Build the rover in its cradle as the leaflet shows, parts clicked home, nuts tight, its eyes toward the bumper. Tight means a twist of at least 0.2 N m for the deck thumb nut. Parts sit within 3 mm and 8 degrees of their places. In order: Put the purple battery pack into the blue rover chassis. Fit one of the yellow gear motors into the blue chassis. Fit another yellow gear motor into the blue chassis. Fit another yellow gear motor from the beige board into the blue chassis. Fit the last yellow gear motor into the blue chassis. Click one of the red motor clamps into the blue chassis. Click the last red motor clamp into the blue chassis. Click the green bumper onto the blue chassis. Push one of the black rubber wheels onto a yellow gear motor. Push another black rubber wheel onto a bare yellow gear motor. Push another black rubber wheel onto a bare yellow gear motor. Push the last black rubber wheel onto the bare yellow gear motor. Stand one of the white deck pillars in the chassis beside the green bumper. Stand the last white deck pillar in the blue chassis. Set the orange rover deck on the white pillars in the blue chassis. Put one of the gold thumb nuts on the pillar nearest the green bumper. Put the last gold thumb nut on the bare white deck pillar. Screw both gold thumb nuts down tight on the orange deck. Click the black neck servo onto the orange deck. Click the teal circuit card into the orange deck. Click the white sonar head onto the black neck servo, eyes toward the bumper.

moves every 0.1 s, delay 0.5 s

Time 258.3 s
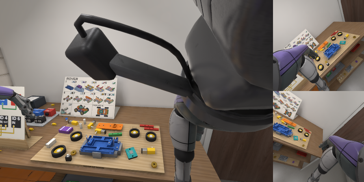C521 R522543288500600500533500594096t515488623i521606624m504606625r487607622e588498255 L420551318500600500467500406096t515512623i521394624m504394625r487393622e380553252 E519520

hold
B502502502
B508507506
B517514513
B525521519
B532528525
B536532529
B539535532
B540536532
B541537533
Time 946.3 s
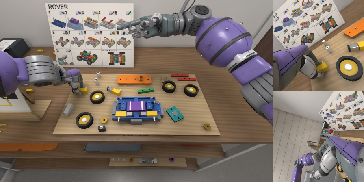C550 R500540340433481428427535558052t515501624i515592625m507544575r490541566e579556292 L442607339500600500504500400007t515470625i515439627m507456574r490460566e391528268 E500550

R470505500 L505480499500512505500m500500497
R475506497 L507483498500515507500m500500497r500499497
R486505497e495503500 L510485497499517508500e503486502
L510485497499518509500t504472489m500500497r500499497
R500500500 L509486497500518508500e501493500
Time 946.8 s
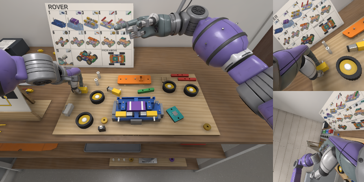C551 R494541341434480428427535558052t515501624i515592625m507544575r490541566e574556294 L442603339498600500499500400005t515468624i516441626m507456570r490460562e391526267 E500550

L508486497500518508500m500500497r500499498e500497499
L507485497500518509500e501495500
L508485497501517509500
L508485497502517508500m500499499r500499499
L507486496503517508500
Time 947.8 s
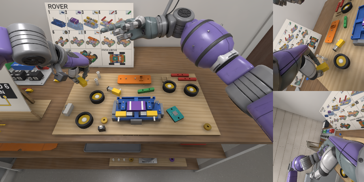C551 R487542340433480428427535558052t515501624i515592625m507544575r490541566e571557294 L449588336472595511444493417005t515468624i517441626m507456563r490457556e392517267 E500550

L505486496506517508500
L506485496506517508500
L505485497506516508500
L505486497506517508500
L505486497506517508500e495502493
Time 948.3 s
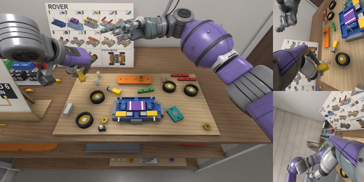C550 R487543340433481428427535558052t515501624i515592625m507544575r490541566e571557294 L452580335464587532421490439005t515468624i517441626m507455563r490457556e391516264 E500550

L505485496506517508500
L504486496506516508500
L504486497507516508500
L504487497506515508500
L502491498503510505500
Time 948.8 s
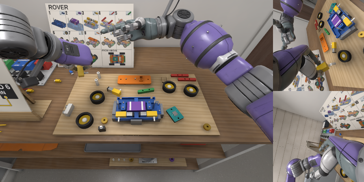C550 R487543340433480428427535558052t515501624i515592625m507544575r490541566e571557294 L455571334465577553408483464005t515468624i517441626m507455563r490457556e389515261 E500550

L501496499501504502500
hold
hold
L502495499503507503500t505472488
L503489498505514507500
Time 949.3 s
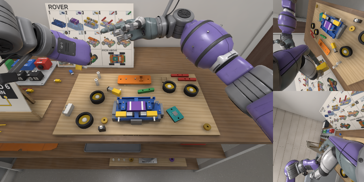C550 R487542340433481428427535558052t515501624i515592625m507544575r490541566e571557294 L457564333471567569405473487005t515468624i517441626m507455563r490457556e387514258 E500550

L504486497506516508500e496505495
L504485497506517508500e496507495
R500501500499500500500 L503486497506517508500e496504494
L503485498506517508500e498499495
L504485498507516508500e498497495
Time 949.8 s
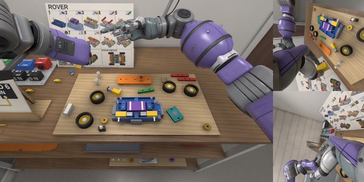C551 R487543340433480428427535558052t515501624i515592625m507544575r490541566e571557294 L458562333475563574405468495005t516468624i517441626m507455563r490457556e387514257 E500550

R500500500 L504486498507516508500e499500497
L503486497506517509500e499502498
L503486498506517509500
L503486498506517508500
L503485498506517508500
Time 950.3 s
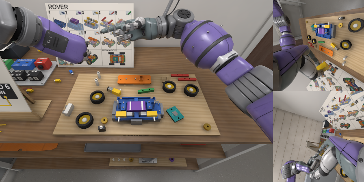C551 R487543340433480428427536558052t515501624i515592625m507544575r490541566e571557294 L460553332491551586413454519005t516468624i517441626m507455563r490457556e385515254 E500550

L503485498506517508500
L503485499507517509500
L503485499507517508500
L504486499506516508500
L504487499506517508500
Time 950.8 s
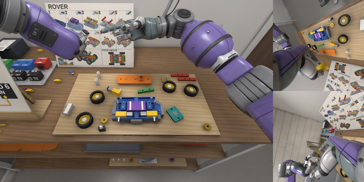C551 R487542340433480428427536558052t515501624i515592625m507544575r490541566e571557294 L463546331512541590430439537005t517468624i517441626m507455563r490457556e385515253 E500550

L505488498507517508500
L505492498508517507500
L506497498509516506500
L508503498510516506500e500500500
L510506497510516505500
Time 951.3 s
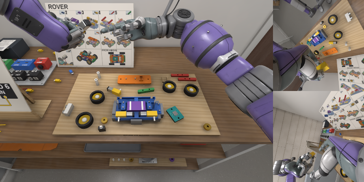C550 R487542340433480428427536558052t515501624i515592625m507544575r490541566e571557294 L466538330533534588453425547005t517468624i517441626m507455563r490457556e385514254 E500550

L511508496510516504500
L510509498509515503500
L513509505507511503500
L515507511503505501500
L511504509501502500500
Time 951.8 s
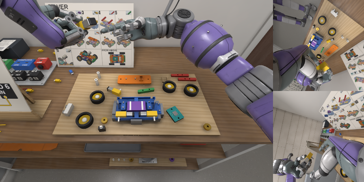C550 R487542340433480428427536558052t515501624i515592625m507544575r490541566e571557294 L470537328555525579476413544005t517468624i517441626m507455563r490457556e386514254 E500550

hold
hold
hold
R504496497506498498500
R507492494511497495500
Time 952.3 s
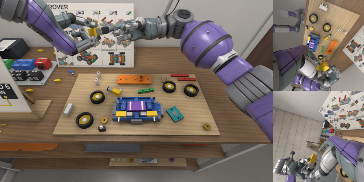C551 R487543340433480428427536558052t515501624i515592625m507544575r490541566e571557294 L477540330567520572486409538005t517468624i517441626m507455563r490457556e387515259 E500550

R509493493515496493500
R508500493517495493500
R506506495517495493500
R505511496517495492500 L499499501499499500500
R504513496517495492500 L499495506496495499500
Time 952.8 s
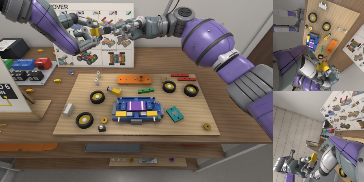C551 R489541339434487426427533559052t515501624i515592625m507544575r490541566e572555295 L477540330567520572486409538005t517468624i517441626m507455563r490457556e387515259 E500550

R504515496517495492500 L499491512492491498500
R504516496517495492500 L499492515489488497500
R504516496518495492500e506493500 L499496515488487497500e510488511
R503516495518495492500e508494499 L499503513487486496500
R503516495517495492500e507495499 L500509511487486496500
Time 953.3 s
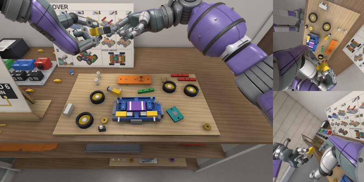C550 R492546336442520421425525562052t515501624i515592625m507544575r490541566e574550296 L477540332565521573484410540005t517468624i517441626m507455563r490457556e388515260 E500550

R503516495517495492500e507497498 L500516509487486496500
R503515496517495493500e508497498 L500519508488486496500
R504516495517495492500 L500522507487486496500
R504516494517495492500 L500521508487486496500
R503516494517495492500 L500521508487486496500
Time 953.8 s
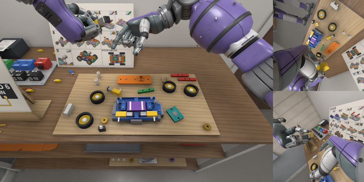C550 R495556334454551428423516561052t515501624i515592625m507544575r490541566e577547295 L476540339549535580468421553005t517468624i517441626m507455563r490457556e393510265 E500550

R503517494517495493500 L500522508487486497500
R503517494517495492500 L500522508487486497500e509501511
R503517494517495492500 L500521508488486496500t503473489e509500510
R503517494518495492500 L500522508487486496500
R504518493517495492500 L500522508487486496500
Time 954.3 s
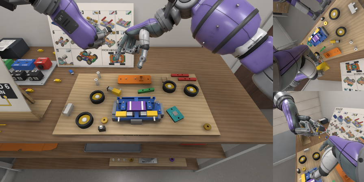C550 R497565331468577444419509558052t515501624i515592625m507544575r490541566e582546294 L475551343531550580449438559005t517468624i517441626m507455563r490457556e396511270 E500550

R504517493517495493500 L500521509487486496500
R505517493517495493500 L500521508488486496500
R505517492517495492500 L500521509488486496500
R505517492516495492500 L500522509487486496500e511504511
R504518494512496494500 L499521509487486496500e512505512
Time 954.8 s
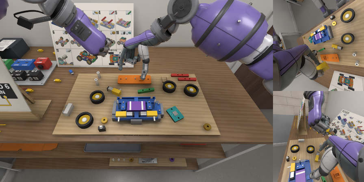C550 R499574329485594469415503552052t515501624i515592625m507544575r490541566e587546291 L474563347516567572430456556005t517468624i517441626m507455563r490457556e401512276 E500550

R503519496508497497500 L499521509487486496500
R501513498504499499500 L499522509487486496500
L499522510487486496500
R500500500 L499522510488486497500
L499522510488486497500
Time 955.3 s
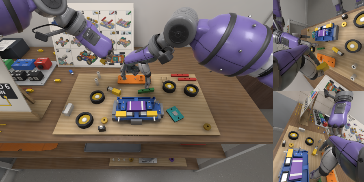C550 R503584327499600496411500545052t515501624i515592625m507544575r490541566e592548288 L474575351505582557415473545005t517468624i517441626m507455563r490457556e406516282 E500550

L499522511487486496500
L498521511487486496500
L498521512488486496500e515513509
L499520512488486496500e518514511
L499520513488486496500e520516511
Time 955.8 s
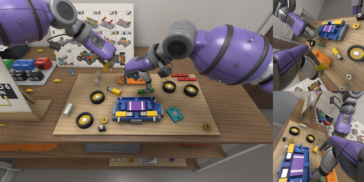C550 R503587326500600500410500544052t515501624i515592625m507544575r490541566e592550287 L473587355498593537404488526005t517468624i517441626m507455563r490457556e412523288 E500550

L498520512488487497500
L498522510491490498500
L499521506494493498500
L499513503
hold
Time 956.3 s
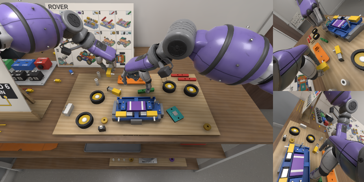C550 R503587326500600500410500544052t515501624i515592625m507544575r490541566e592550287 L472598361499599513400499502005t517468624i517441626m507455563r490457556e421531293 E500550

hold
hold
L502489498500496500500
L504479496500492500500
L506475493500487500500
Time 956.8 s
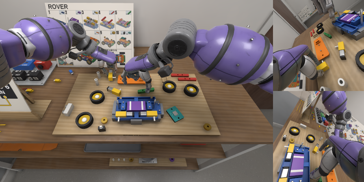C551 R503587326500600500410500544052t515501624i515592625m507544575r490541566e592549287 L472606363502600503400502491005t517468624i517441626m507455563r490457556e428538296 E500550

L509479490500483500500
L506483488500480500500
L501487487500480499500
L495490486500480499500
L489493486500480500500
L485495485500480500500e484475484
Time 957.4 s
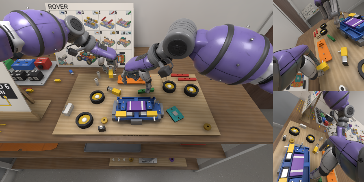C550 R503587326499600500410500544052t515501624i515592625m507544575r490541566e592550287 L474598361501600504403501478005t517468624i517441626m507455563r490457556e419529292 E500550

L482497485500480499500e485479484
L481498485499480499500e486482484
L480499485499480500500e487484484
L481499486500480500500e485492484
L481502487500480500500e481506484
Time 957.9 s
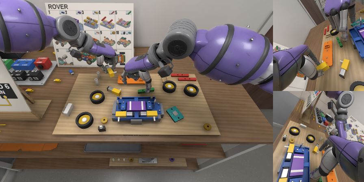C551 R503587326499600500410500544052t515501624i515592625m507544575r490541566e592550287 L473593355499600504415502448005t517468624i517441626m507455563r490457556e412518286 E500550

L480504490500479500500e478518484
L479507492500479500500e480524486
L480510494500480500500e483526488
L479512494500480500500e488519490
Re500497501 L479512495500480500500i505528486
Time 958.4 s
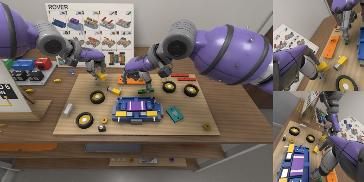C550 R503587326499600500410500544052t515501624i515592625m507544575r490541566e592550287 L462592346499600504441502419005t517468624i517441626m507455563r490457556e401511276 E500550

L480512495500480500500
L480512495500480500500
L480515494500481501500
L485515496500485501500
L491517497500490500500
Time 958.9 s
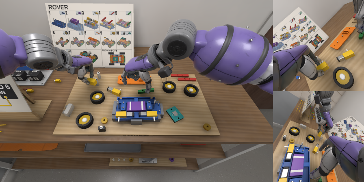C551 R503587326500600500410500544052t515501624i515592625m507544575r490541566e593549287 L451596342498600503475502403005t517468624i517441626m507455563r490457556e394520270 E500550

L495512498500495500500
hold
hold
hold
Lt502473490
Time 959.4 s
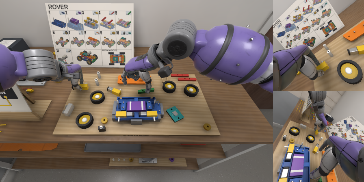C550 R503587326499600500410500544052t515501624i515592625m507544575r490541566e593549287 L442604340497600502506502400005t517468624i516441625m507455563r490457556e392526269 E500550

L500502500500501500500
L501503500499503499500
L500504500498504499500
L500503501499504499500
Lt502471488
L501500500500501500500
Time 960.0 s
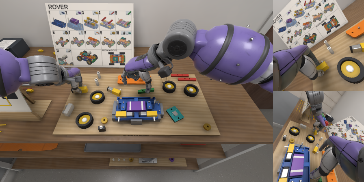C551 R503587326499600500410500544052t515501624i515592625m507544575r490541566e593549287 L441606339497600502508502400006t517468624i516441625m507455563r490457556e392526269 E500550

L500500500
L500500500
R500499500499500500500 Lt501479492i504521491
R500494502495501502500 Lt500493498i501507498
R500488505490503504500 Lt500501500i500499500
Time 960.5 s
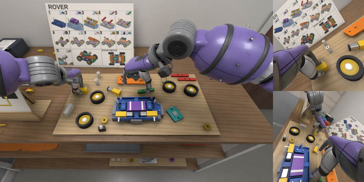C551 R503587326499600500410500544052t515501624i515592625m507544575r490541566e593549287 L441607340498600501503501400006t516469625i516441625m507455563r490457556e392527269 E500550

R500484507486504506500 Lt500501500
R500483508484505507500 L500499500t500501500i499498500
R500482508483505508500 Lt500502500
R500482507483505508500 Lt500505500i499494500m500500502r500501502
R500482507483505508500 L500498500i500493500m500500504r500501505
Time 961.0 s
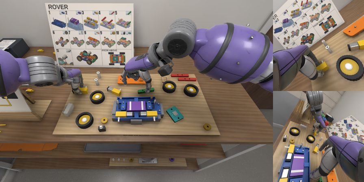C550 R503586327498600495411500545052t515501624i515592625m507544575r490541566e592548288 L441607340498600501503501400007t516470624i516441625m507455563r490457556e392527269 E500550

R500482506483505507500 L500497500t500503500m500500505r500503506
R500483506484505507500 L500494500500499500500t499500500i500498500m499501507r500502506
R500482506484505508500 L500492499500498499500r500501505
R501483506483505508500 L501489499500497499500m500501505r500500504
R501483505483504507500 L501488500499497499500t500501500i500499500
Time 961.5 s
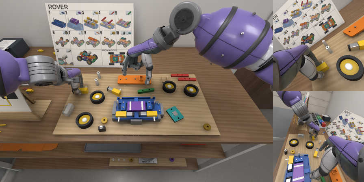C551 R502577329485594470414503552052t515501624i515592625m507544575r490541566e589547290 L441607340498600501503501400012t516473625i515437626m507455563r490457556e392527269 E500550

R500483505483505507500 L501489500499498499500t500501500m500500502
R500483505483505508500 L500492500500498499500m500500502
R500484505483505508500e495499503
R501484505483505507500
R501484505484505507500
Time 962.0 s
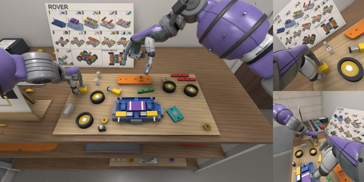C550 R502566332468576443419509558052t515501624i515592625m507544575r490541566e584547292 L442603339499600501506501400016t515475625i515432626m506457572r490460565e391525268 E500550

R500483505483505508500
R500484504483505508500
R500484504483505508500
R500484504483505507500
R500484504483505507500
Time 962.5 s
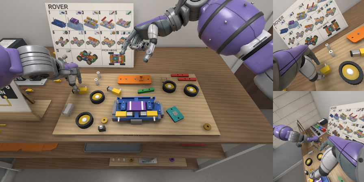C551 R502556333453550427423517561052t515501624i515592625m507544575r490541566e582547294 L442600339500600500508500400017t515476625i515430626m507457574r490460566e391524267 E500550

R500484503483505507500
R500485504483505508500
R500488505483505508500
R499492506484504508500e501507497
R498498507486504507500
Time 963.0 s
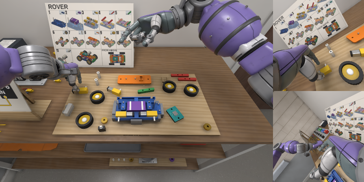C551 R501546335442519421425525562052t515501624i515592625m507544575r490541566e580550294 L442600339500600500508500400017t515476625i515430626m507457575r490460566e391524267 E500550

R498504507489503505500
R498505505494502503500
R499502502498501501500
hold
hold
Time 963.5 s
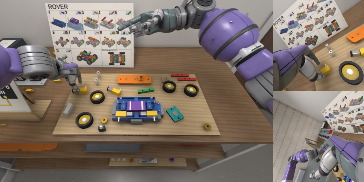C551 R500539338435488425426533559052t515501624i515592625m507544575r490541566e580553293 L442600339500600500508500400017t515476625i515430626m507457575r490460566e391524267 E500550

L500507500500501500500e501498502
L499514499500502500500t500496500i500504500
L499517499t500494500i500506500
L499516499t500494500i500506500
L500509500t500495500i500506500
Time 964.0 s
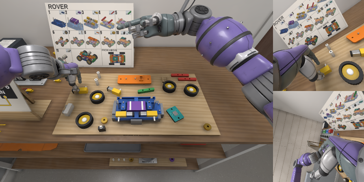C550 R500540340433480428427535558052t515501624i515592625m507544575r490541566e579555292 L442600339500600500508500400017t515476625i515430626m507457575r490460566e391524267 E500550

Lt500495500i501506500
Lt500495500i501506500
L500500500t500494498i501507498m500500499
Lt501484494i502517493m500500497r500500498
Lt503474489i505526488r500500497
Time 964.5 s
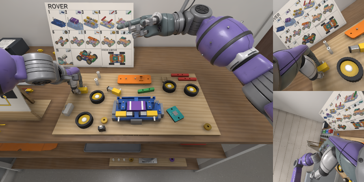C551 R500539340433480428427535558052t515501624i515592625m507544575r490541566e579555292 L441606339500600500506500400009t515470625i515436626m507457575r490460566e392526268 E500550

R498500500 L500499500500501500500t503471488i505527487m500500497
R486502502 L502490500500503501500m500500497r500500497
R473504504 L503481499499507503500m500500497r500500497
R470505501 L505479499499512506500m500500497e499492497
R474506497 L507482498499516508500t504472489m500500497r500499497e499496498
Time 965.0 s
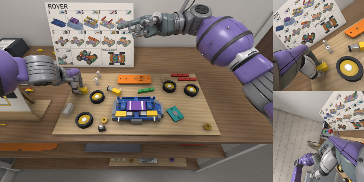C551 R500539340433480428427535558052t515501624i515592625m507544575r490541566e579555292 L441607339500600500507500400005t515469624i516440625m507457573r490460565e392526268 E500550

R486505497 L509486497499517508500e500495501
R495503498 L509486497499518508500m500500497r500499497e503491501
L509485497500518508500
L509485497500518508500t505472489m500500497r500499498
R500499500 L509486497500517508500
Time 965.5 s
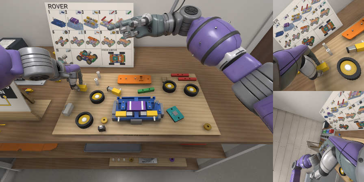C551 R490541340434480428426535558052t515501624i515592625m507544575r490541566e572556294 L443600339494600500494500400004t514468624i517440625m507456568r490460560e391524267 E500550

L508486497500517509500
L508486496501518509500m500499499r500499499
L507485496503518508500
L506485496504517508500
L506485497505517508500e498498496
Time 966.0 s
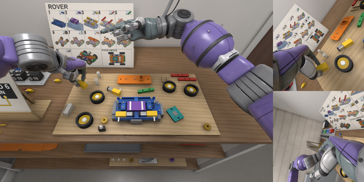C550 R487543340433480428427535558052t515501624i515592625m507544575r490541566e572556294 L447592337480598504463496407004t515468624i517440625m507456564r490458557e392519268 E500550

L506486497506517509500
L506485497506517508500
L506484496506517508500
L505485496506517508500t506472489
L505486496506517508500e496501494
